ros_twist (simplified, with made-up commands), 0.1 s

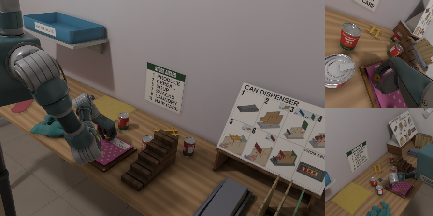R 421 19 44, 1 0 -100, 76 -65 0, 16, tips 12 32 124, 24 63 125, 7 62 125, -10 43 56, -22 42 51. Base. Camera -227 -974 861, 63 62 -47, 73 -68 10

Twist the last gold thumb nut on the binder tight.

twist: {linear: {x: 0.000, y: 0.000, z: 0.000}, angular: {x: -0.01, y: -0.01, z: -0.15}}
gripper: {position: 0.017}
thumb: {thumb_x: -0.001, thumb_y: -0.013, thumb_z: 0.001}
index: {index_x: 0.000, index_y: 0.000, index_z: 0.000}
middle: {middle_x: 0.000, middle_y: 0.000, middle_z: 0.000}
ring: {ring_x: 0.000, ring_y: 0.000, ring_z: 0.000}
little: {little_x: 0.000, little_y: 0.000, little_z: 0.000}
cmd_vel: {linear: {x: 0.000, y: 0.000}, angular: {z: 0.00}}
